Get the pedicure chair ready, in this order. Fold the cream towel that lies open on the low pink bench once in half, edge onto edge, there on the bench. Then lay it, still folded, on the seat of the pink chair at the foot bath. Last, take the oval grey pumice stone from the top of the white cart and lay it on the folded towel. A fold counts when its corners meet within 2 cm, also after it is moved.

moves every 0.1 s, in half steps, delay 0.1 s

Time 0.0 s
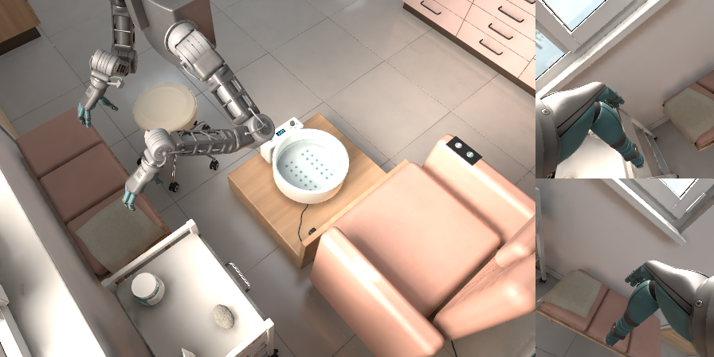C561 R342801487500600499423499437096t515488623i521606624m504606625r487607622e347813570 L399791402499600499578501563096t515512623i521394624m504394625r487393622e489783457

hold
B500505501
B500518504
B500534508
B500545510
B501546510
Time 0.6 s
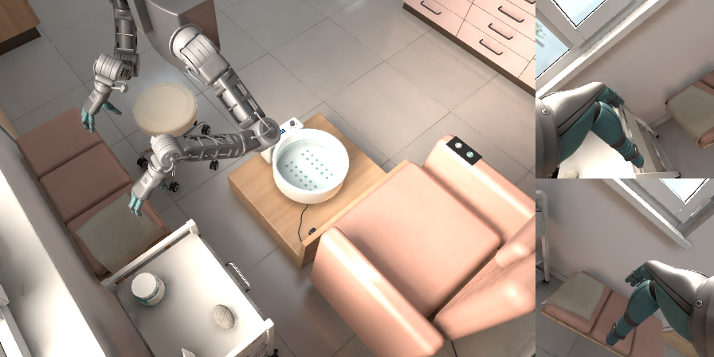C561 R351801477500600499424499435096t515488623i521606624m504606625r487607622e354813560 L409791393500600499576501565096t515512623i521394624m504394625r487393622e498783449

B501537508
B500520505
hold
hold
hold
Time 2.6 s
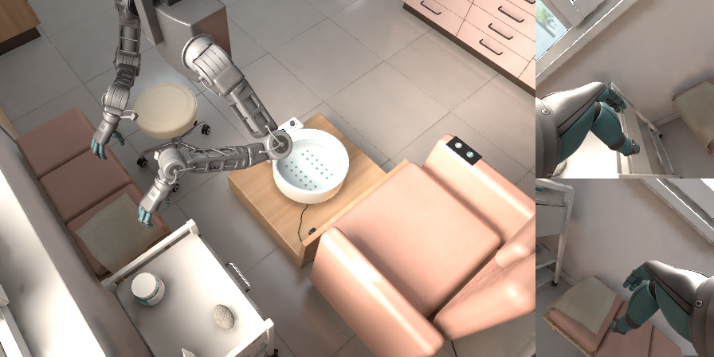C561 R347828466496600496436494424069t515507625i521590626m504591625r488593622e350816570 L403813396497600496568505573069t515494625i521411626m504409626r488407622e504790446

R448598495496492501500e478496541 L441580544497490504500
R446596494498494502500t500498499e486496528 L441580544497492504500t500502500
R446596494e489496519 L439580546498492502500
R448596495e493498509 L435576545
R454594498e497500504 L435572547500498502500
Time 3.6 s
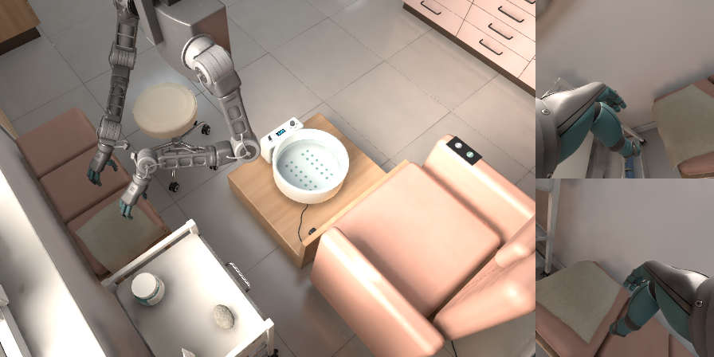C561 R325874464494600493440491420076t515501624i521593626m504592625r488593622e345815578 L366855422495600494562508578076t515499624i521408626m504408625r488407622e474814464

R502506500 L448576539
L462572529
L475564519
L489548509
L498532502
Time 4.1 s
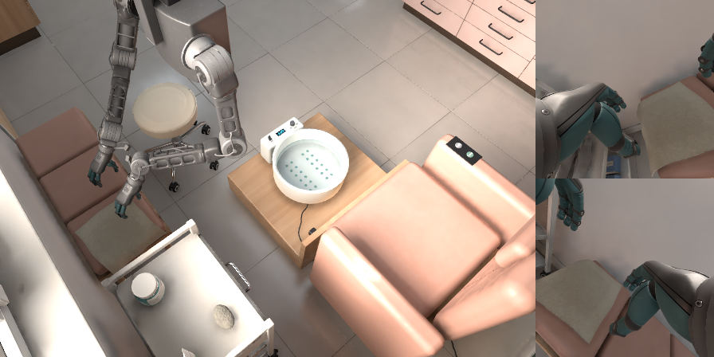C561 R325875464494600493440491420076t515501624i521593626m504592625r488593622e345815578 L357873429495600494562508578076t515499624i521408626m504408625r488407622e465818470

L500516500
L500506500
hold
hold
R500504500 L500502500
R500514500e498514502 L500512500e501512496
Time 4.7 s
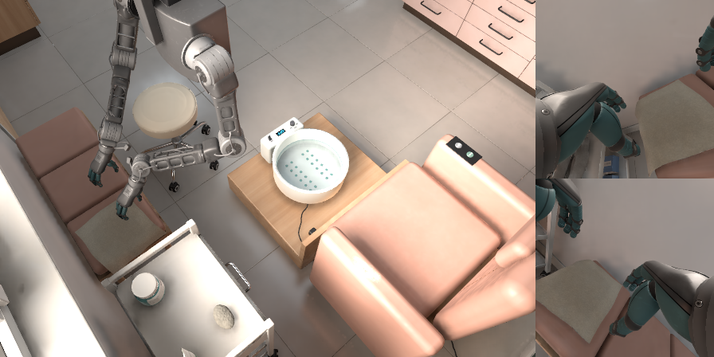C561 R325875464494600493440491420076t515501624i521593626m504592625r488593622e345815578 L357875429494600494562508578076t515499624i521408626m504408625r488407622e464818471

R500528500e498530502 L500528500e501530496
R500540500e498542502 L502542500e500542498
R500550500e502544500 L500550500e498544502
R500554500e504544499 L500554500e498544502
R500548500e502542500 L500548500e498542500
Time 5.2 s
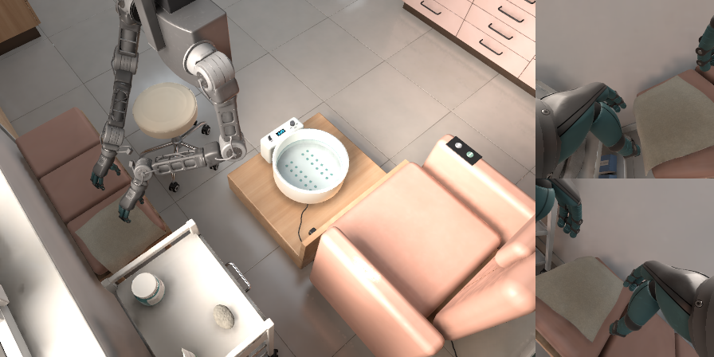C561 R325884464494600493440491420076t515501624i521593626m504592625r488593622e345822578 L357884429495600494562508578076t515499624i521408626m504408625r488407622e464825470

R500540500e500542502 L500542500e500542500
R500542500e500542502 L500540498498500500500e500542500
R500542500e500542500 L500540500e500542500
R502540500e500542500 L500540500e500542500
R500540500e500542502 L500542500e500542500
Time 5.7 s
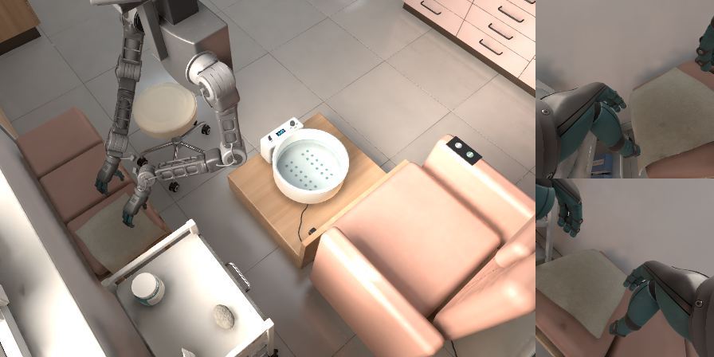C561 R325897464494600493440491420076t515501624i521593626m504592625r488593622e345836577 L357897429495600493562509578076t515499624i521408626m504408625r488407622e464839470

R500540500e500542502 L500540500e500542500
R500536500e498542502 L500536500e500542498
R500526500e495538503 L500526500e502538498
hold
hold
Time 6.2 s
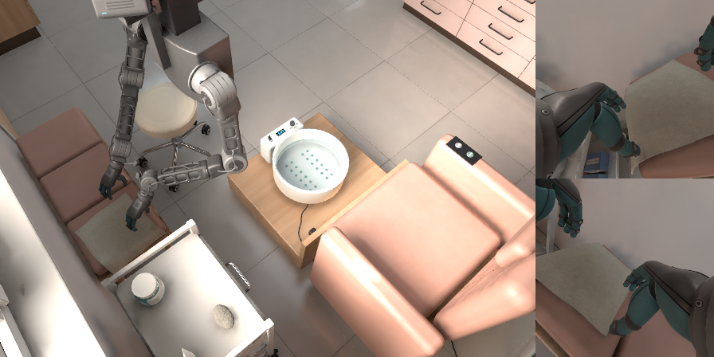C561 R326906464494600493440491420076t515501624i521593626m504592625r488593622e345845578 L357905429495600493562509578076t515499624i521408626m504408625r488407622e464848470

hold
hold
hold
R502516500500500498500 L500516500502500498500
R500534500503500496500 L500534500505500497500
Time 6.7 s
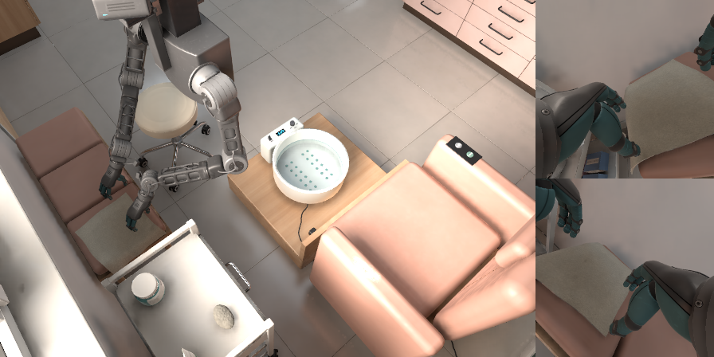C561 R326907464495600493440492420076t515501624i521593626m504592625r488593622e345845578 L357907429495600494562508578076t515499624i521408626m504408625r488407622e464848470

R500560500507500495500 L500560502507500495500
R500578500507500495500 L499578504507500495500
R502580500507500495500 L499580504507500495500
R502568500507500495500 L500568502506500497500
R500548498 L500548500
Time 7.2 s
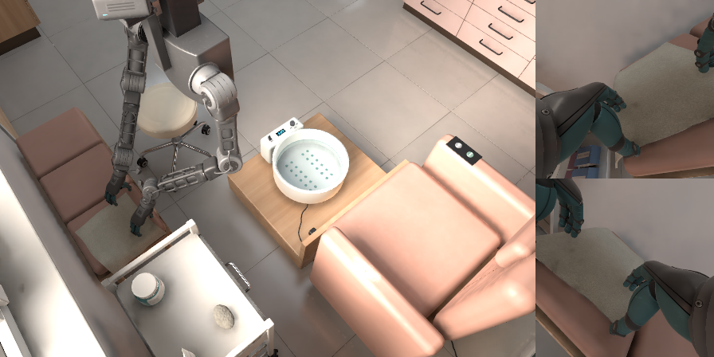C561 R326925465500600500440500420076t515501624i521593626m504592625r488593622e348846570 L357925430499600500562501579076t515499624i521408626m504408625r488407622e457849471

R500530498 L500530500502498498500
R500516502 L500518500
R501514504 L502512500
Rm500502500 L506512503
Li500498499m500498501
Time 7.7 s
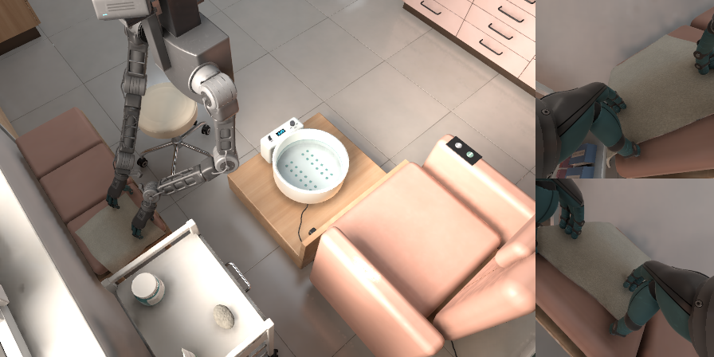C561 R326928464499600498440498420074t515501624i521591626m504590625r488593622e349846569 L356928430499600500561501579075t515499624i521409626m504409625r488407622e455849472

Rm500503500
Ri501502499m501504501
Ri501503499 Lm500497501
R501510508 L505508505i501498500
R502506514 L505506509502502498500m501497501
R504506529505502497500m500504501 L501506520502504498500
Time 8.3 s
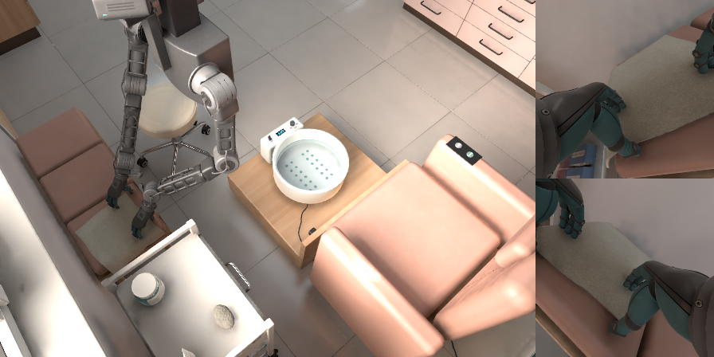C561 R326928464499600498440498420076t515501624i521592625m505592625r488593622e349846569 L356928430499600499561501579076t515499624i521407625m504408625r488407622e456849472

R506506543504506499500m499503501 L499504534503506496500
R504506557502508498500i500499501m499500501 L497504548505508497500i500501501e506500503
R505506563502510498500i499499501m499497501e501504551 L496506554504510499500e509498495
R507506562502510498500i499498501m499496501 L499506550502510498500i500502501e508498497
R508506558502510498500m499495501 L500506546502510498500m500502501e505500505
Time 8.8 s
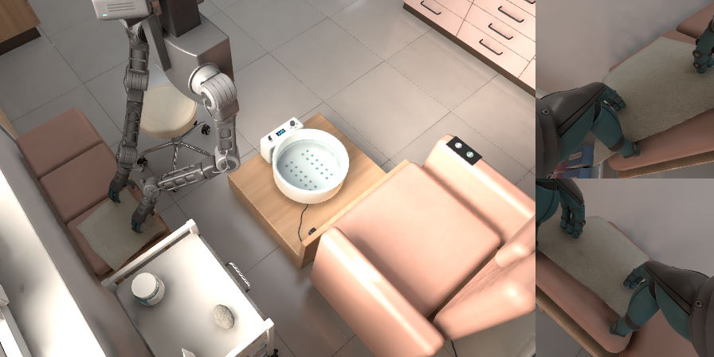C561 R327928473499600498436498423080t515501624i521595625m505598625r488593622e350847578 L355928438499600500565501576079t515499624i521406625m504405625r488407622e457849473

R507506548504508499500i500498500m499494500 L501504538502508498500m500503501e505502507
R505506535504506499500i500498500 L502500529i500503500e505502505
R503506519m500494500 L508492513m500503501
Ri500499500 L514486498m500503500
L527486480500496500500i500499500
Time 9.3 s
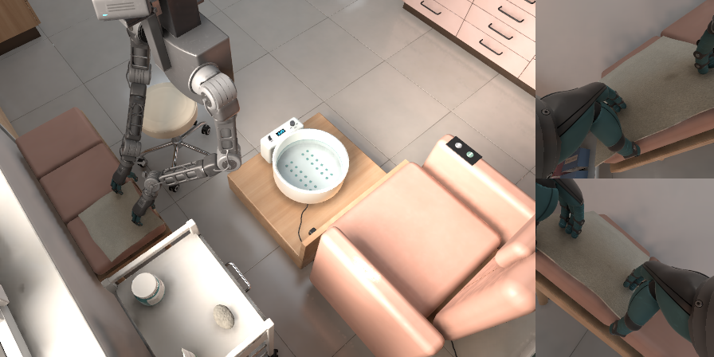C561 R328928482499600499432498427077t515501624i521592625m504594625r488593622e351848586 L355927445500600500569500572076t515499624i521409626m504407626r488407622e459850474

Rm500495500 L543494466500494500500m500500499
R503506506 L545500466500494498500
L536500473500494500500
L520500487m500499500
Ri500501500m500497501
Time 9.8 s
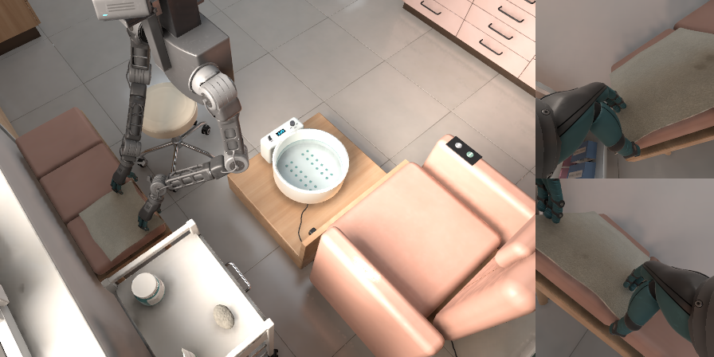C561 R328928482499600499432499427075t515501624i521591625m504592625r488593622e351848586 L365925437500600500565500576076t515499624i521408626m504408625r488407622e467848471

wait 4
Ri501502500
Rm500498500
L502502502
Rm499498500
hold
Ri500501500
R503506506502502498500 L502502502
R503506505502506498500 L502508502
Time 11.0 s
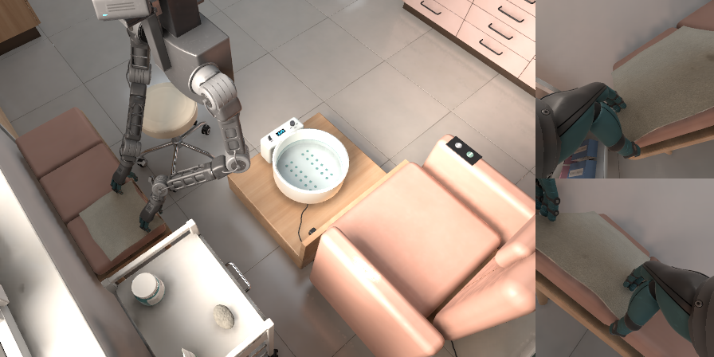C561 R328928482499600499432499427076t515501624i521592626m504592625r488593622e351848586 L365925437500600500565500576076t515499624i521408626m504408625r488407622e467848472

R504506503502510498500 L501514504
R506506503502514498500m500498500 L503516505
R507506505500514500500i500502499 L505514505
R511506508500512502500 L507510507498500502500
R516510512495508507500 L512512512491500507500
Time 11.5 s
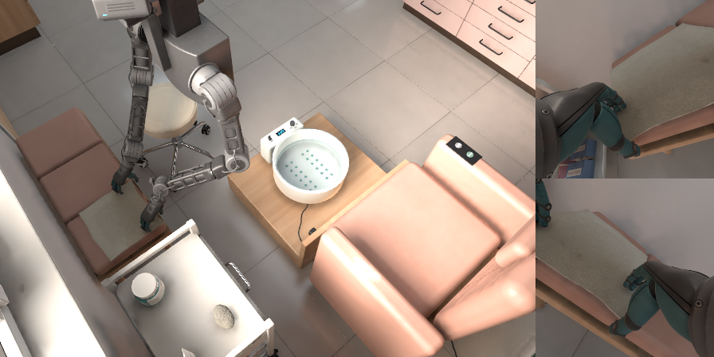C561 R329928481499600498425498434076t515501624i521592625m504593625r488593622e355849585 L365928438499600499565501576077t515499624i521408626m504408625r488407622e467849473

R520514517488504514500i500501500 L518516515484500514500
R521518521481502522500i500499500 L522520517477500519500m500501500
R522518519478502527500 L522520517475500521500i500502500e519502551
R520520517476500529500 L520522517473498522500m500502500e512500542
R516520514476500529500i500499501 L518522515472498524500i499503500m500503500e507500525
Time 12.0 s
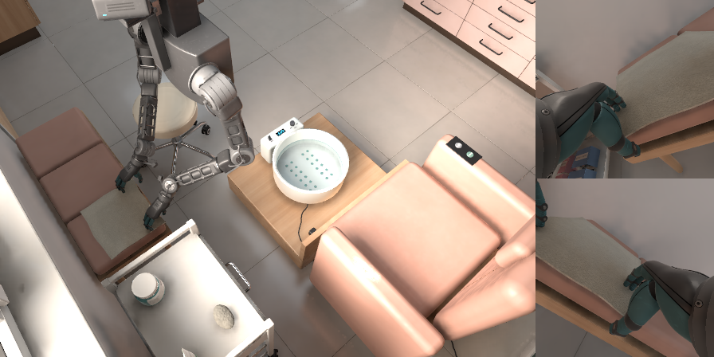C561 R332931484480597484426474438077t515501624i521593625m504593625r488593622e365850590 L368931440484597481563525573078t515499624i521406625m504406625r488407622e472849484

R514518512476500527500 L516522512472500524500e501500510
R514518512476500527500m499496501 L516522512473500522500i499503500
R514518512476500529500i500498500 L514522512473500522500m500503500
R513518510476500529500 L513522510472500524500i499504500
R511514508479500523500i500498500m500496500 L511518508477502521500m500504500
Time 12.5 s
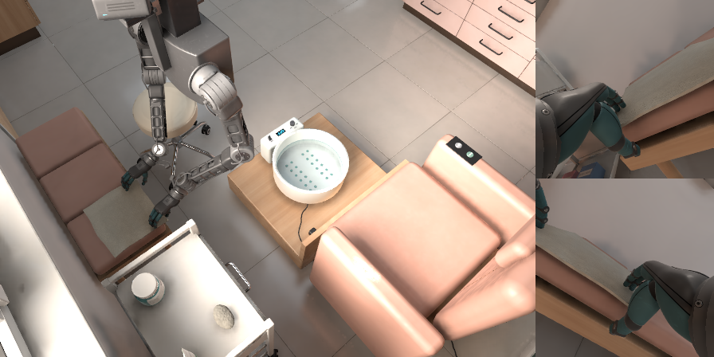C561 R334935486459584466435446446077t515501624i521593625m504593626r488593622e367850587 L370935441465584459555554564078t515499624i521406625m504406625r488407622e471849483

R507510507484498516500 L509512507484502516500
R505502505491500509500 L507504505491500509500i500504501
R503494505495500503500i500498500 L503498505i500504501
R502492502i500499500 L504494503
R500492502i500501500m500501499 L502494500
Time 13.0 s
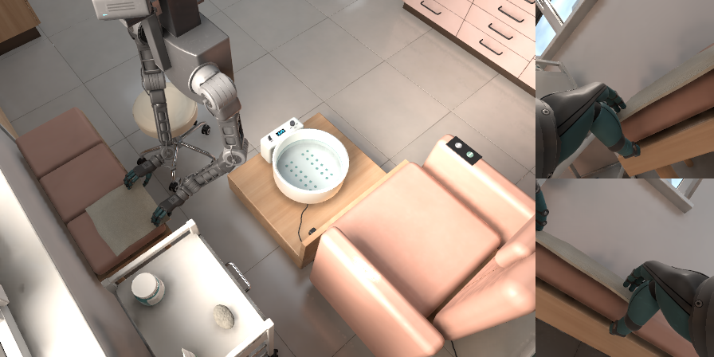C561 R335936487448573456444432453074t515501624i521591625m504590626r488593622e367851580 L371936442455573448548568555075t515499624i521409625m504409625r488407622e465850481

Rm500502499 L500496500m500499500
Rm500503500 Li500498500m500498500
hold
hold
Lm500499500
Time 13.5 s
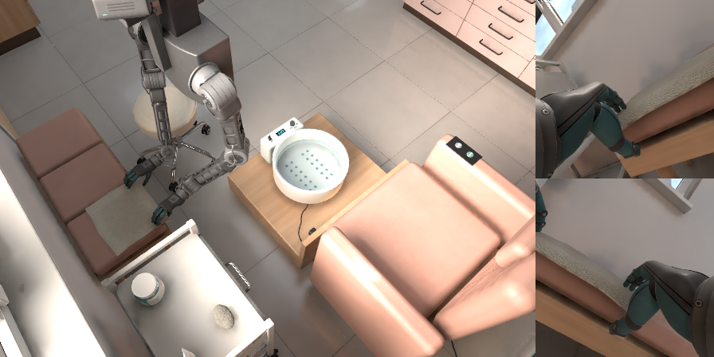C561 R335935487448573456444432453076t515501624i521592625m504592625r488593622e367851582 L371935442455573449548568555075t515499624i521409626m504408625r488407622e466850481

hold
L498498498
hold
hold
hold
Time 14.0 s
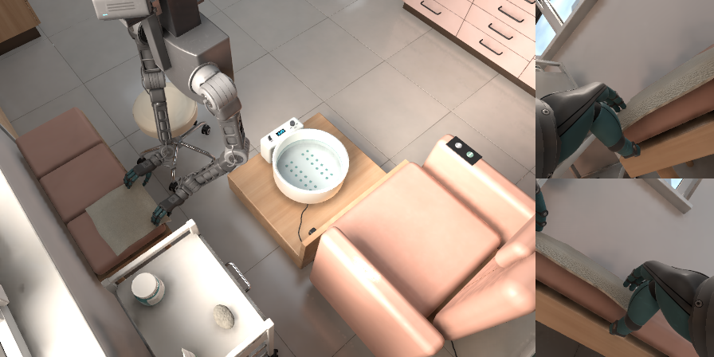C561 R335935487448573456444432453076t515501624i521592625m504592625r488593622e367851582 L371935442455573449548568555076t515499624i521409626m504408625r488407622e466850481

R493496493t500506500i500495500m500495500r500496500 L493498493t500495500i500503500m500505500r500504500
R486494488 L486494488
R482494485t500506500i500495500m500495500r500496500 L482492483t500495500i500503500m500505500r500505500
R486494488t500505500i500495500m500495500r500495500 L486494488t500495500i501503500m500505500r500505500
R493496495t500505500i500495500m500495500 L495498495i501504500m500505500r500505500
R500496500t500505500i500495500m500495500r500495500 L502498500t500496500m500505500r500505500
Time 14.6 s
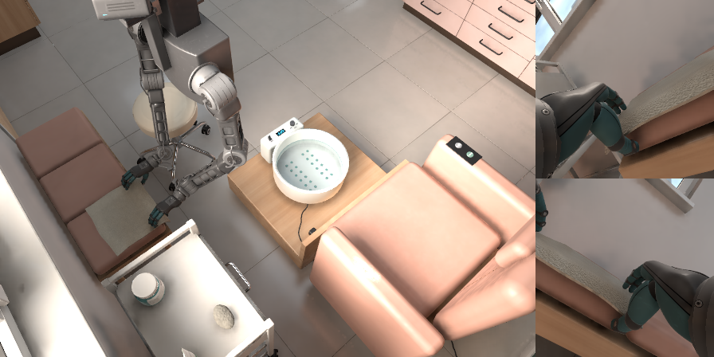C561 R332933484448573456444432453063t515508624i521586625m504586626r488588622e366850580 L368933439455573449548568555065t515493624i521412626m504414625r488413622e465850480

R504496503t500504500i500495500m500495500r500495500 L504496503t500496500i500504500m500505500r500505500
R504496503t500504500i500495500m500495500r500495500 L504496503t500496500i500504500m500505500r500505500
R501496504t500504500i500495500m500495500r500495500 L504496501t500496500i500504500m500505500r500505500
R503494505t500504500i500495500m500495500r500495500 L504494503t500496500i500505500m500505500r500505500
R506492503t500504500i500495500m500494500r500495500 L504492503t500496500i500505500m500505500r500505500
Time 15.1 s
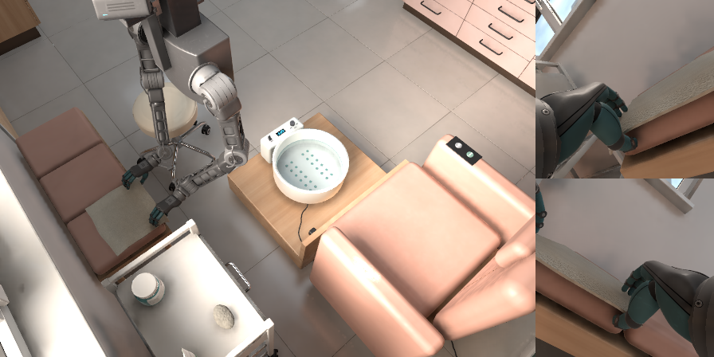C561 R332932485448573456444432453048t515515624i521578625m504578626r488580622e366850582 L369932439455573449548568555052t515487624i521418626m504422625r488421622e466850480

R506490503t500504500i500495500m500494500r500495500 L506490503t500496500i500505500m500505500r500505500
R504490503t500504500i500495500m500494500r500495500 L506488501t500496500i500506500m500505500r500505500
R502490502t500504500i500495500m500494500r500494500 L504490501t500496500i500506500m500505500r500505500
R502490502t500504500i500495500m500494500r500494500 L504490503t500496500i500506500m500505500r500505500
R504490503t500504500i500495500m500494500r500494500 L504490503t500496500i500506500m500505500r500505500
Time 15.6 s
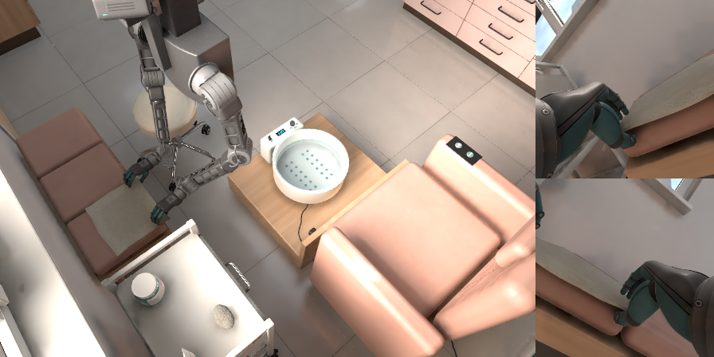C561 R334929485448573456444432453032t515521624i521569625m504568626r488570622e366850586 L370930440455573449548568555036t515481624i521428626m504431625r488429622e470849481

R506492503t500504500i500495500m500494500r500494500 L504492503t500495500i500506500m500505500r500505500
R506494503t500504500i500495500m500494500r500494500 L504494503t500495500i500506500m500505500r500505500
R504494503t500504500i500495500m500494500r500494500 L504494503t500495500i500506500m500505500r500505500
R502494502t500504500i500495500m500494500r500494500 L504494503t500495500i500506500m500505500r500505500
R502496502t500505500i500494500m500494500r500494500 L504496501t500495500i500507500m500505500r500505500
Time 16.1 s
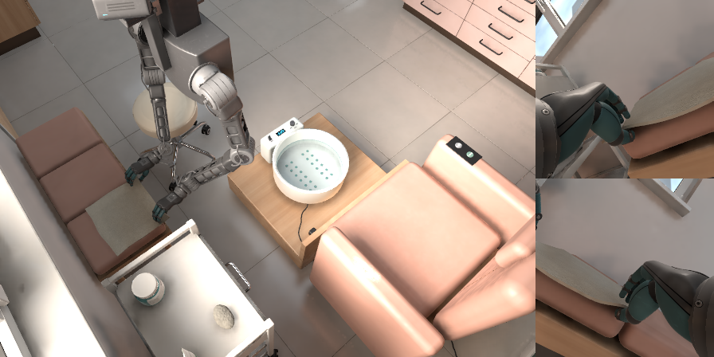C561 R335928486448573456444432453019t515527624i521562626m504559626r488562622e366850588 L371928441455573449548568555022t515474625i521437626m504438625r488437622e472849481

R504496503t500505500i500494500m500494500r500494500 L504496501t500495500i500507500m500505500r500506500
R504496503t500505500i500494500m500494500r500494500 L504496503t500495500i500507500m500505500r500506500
R504496503t500505500i500494500m500494499r500494500 L504496503t499495500i500507499m500505500r500506500
R503496505t499505500i500494499m500495499r500494499 L504496503t499495500i500507499m500505500r500506500
R504496503t499505500i500493498r500494499 L504496503t500494500i500506499m500505500r500506500
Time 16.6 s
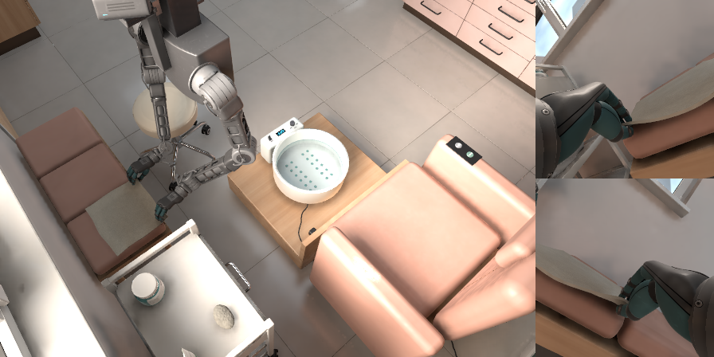C561 R335927487448573456444432453003t516534624i521553626m504550626r488552622e366850589 L372926441455573449548568555006t515467625i521447626m504446626r488445622e474849481

Rt500507499 L504498503t500493500m500506500r500506499
R502498500t500505499i500497499 L502498502
Rt501511497i499494498m501495498 Lt500490497i499507498m500503498
Rt501516495i499490497m501494497 Lt501483495i498511496m500505497r500501500
Rt502518494i499489496m501493497 Lt501479493i498513495m501506497
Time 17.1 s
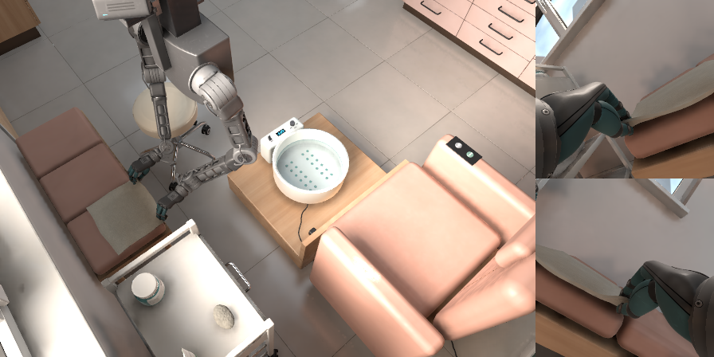C561 R336926487448573456444432453001t515534625i521551626m504549626r488546621e366850590 L373926442455573449548568555001t515466626i522449626m504450626r487452622e475848481

Lm501506497
Rt502519494i498490496
R500498500 L502498500
R504490503502500498500i498490496 L504490503502500498500
R507480505 L507480505
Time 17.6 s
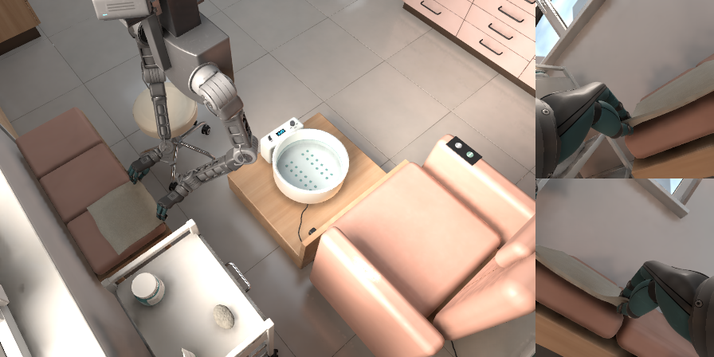C561 R336925487449574456444432453000t514535625i522550625m504548626r488546621e366850591 L373925442456574449548568556001t515466626i522449626m504450626r487452622e476848481

R509466507505500495500 L509466507505500495500
R507452507507502491500 L509452505509500491500e545488523
R500440500512502488500i498490496 L500440500514500490500e544488530
R489432492514500484500 L489432490516500488500e532490533
R476428483517500482500 L478426481518500484500e514494526
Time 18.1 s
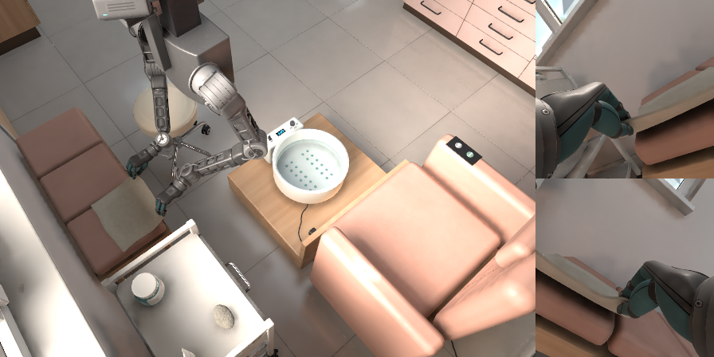C561 R337912488456582463437442448000t514534625i522549625m504548626r488546621e368848602 L374912443462582457553558562001t515466626i522450626m504451626r487452622e486845487

R467432475517500480500 L469430473519500482500e499500506
R464448471519500476500 L464446467521500479500
R462464466522500475500 L463464464523502477500
R459480464524500475500 L460480466525504477500
R462490468521500477500 L462490468525504479500
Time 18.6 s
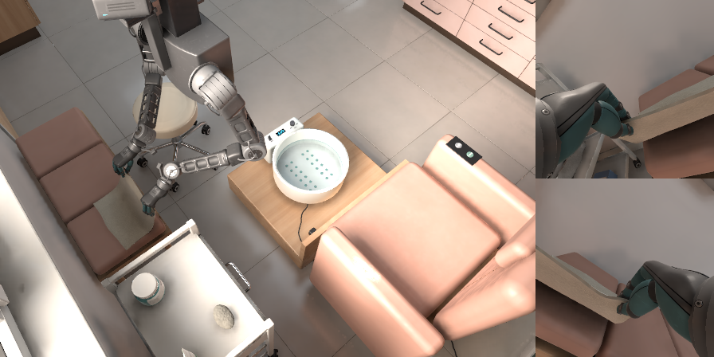C561 R329900482472593477428464441000t514534625i522549625m504548626r488546621e366849600 L366900436476593473561536570001t515466626i522450626m504451626r487452622e483846484

R471496478515500482500 L471496478518502484500
R484498488510500487500 L484498488512500490500
L496500499507500495500
hold
L500500500
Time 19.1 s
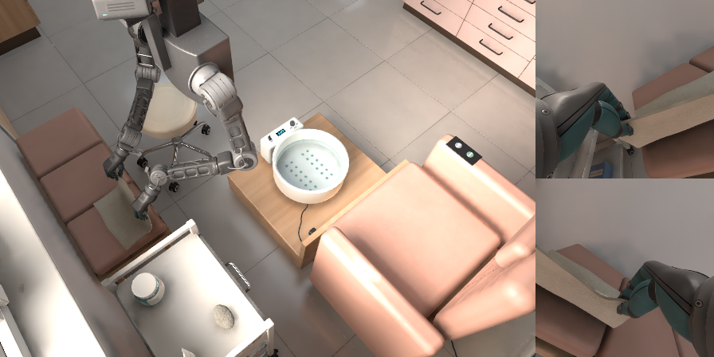C561 R325899478484598486425479438000t514534625i522549625m504548626r488546621e360849591 L361899432486598485565521573001t515466626i522450625m504451626r487452622e474847473

R498500500
hold
L500500500
hold
R498500500
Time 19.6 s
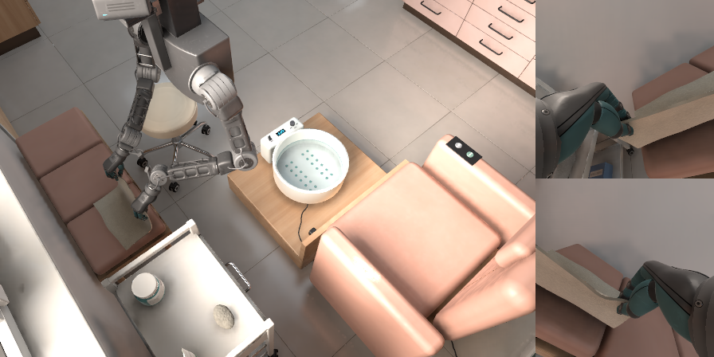C561 R324899478484598486425479438000t514534625i522549625m504548626r488546621e360849591 L361899432486598485565521573001t515466626i522450625m504451626r487452622e474847473

R498500500
hold
hold
hold
R493504495503500496500 L495504493503502496500
R484508488507500493500 L486508486507504493500
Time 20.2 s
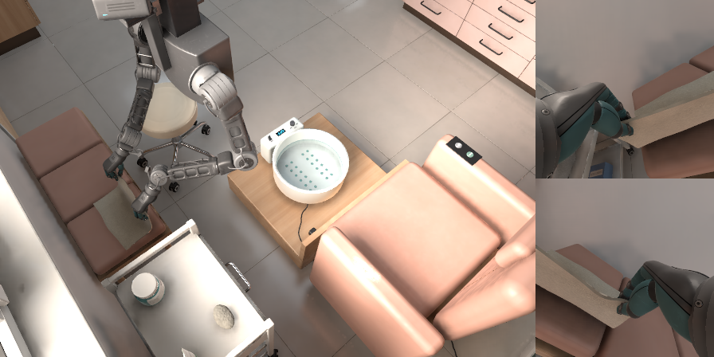C561 R324899478484598486425479438000t514534625i522549625m504548626r488546621e360849591 L361899432486598485565521573001t515466626i522450625m504451626r487452622e474847473

R467514473510500489500 L471514474512506490500
R455520461512500484500e462494442 L461520464514506486500
R450526457515500482500e449486432 L455526459516508484500m500506497
R447530458516500484500e439478429 L455530459516510484500
R455536463512500488500t503520493e451478434 L461536462514508488500
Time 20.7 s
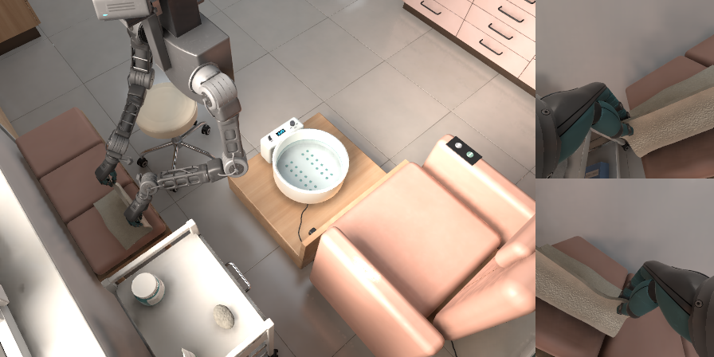C561 R315905470497600497423496436000t514534625i522549625m504548626r488546621e349847575 L353905425497600497571504570000t515466626i522450625m504451626r487452622e459846462

R458540468510502489500 L466542467509508491500
R465546475505500493500 L471544474507508493500
R469546477503500496500 L475544474505506495500
R473542480503500496500 L477542477503504496500
R475538480 L481540479500504498500
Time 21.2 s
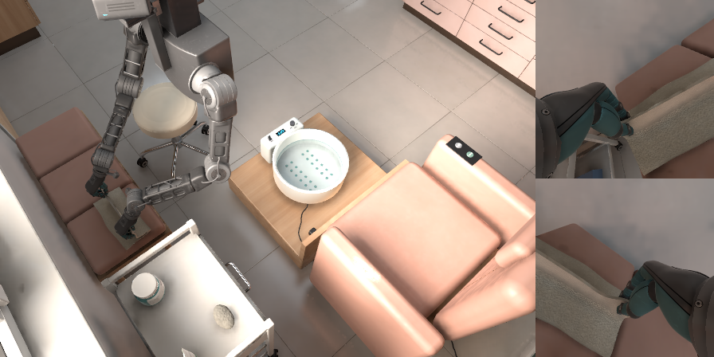C561 R306915462505600503423505437000t514534625i522549625m504548626r488546621e344843563 L345914418504600505575494565000t515466626i522450625m504451626r487453622e447844457

R476534484502500498500 L484536482500504498500
R482532487 L488532486502504498500
R485524492502500500500 L491522489
R490516497502500500500 L495514491
L501510496
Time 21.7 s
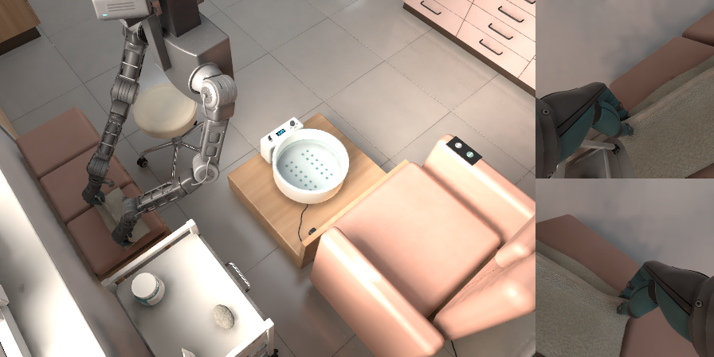C561 R301923458507600505423508437000t514534625i522549625m504548626r488546621e343838551 L340923414506600506577491563000t515466626i522450625m504451626r487453622e437841455

hold
hold
hold
R498502502
R496502501500500502500t502512497i499500500m499503500r499508502 L502502498498500500500t501487496i499502499m500497500r499493502
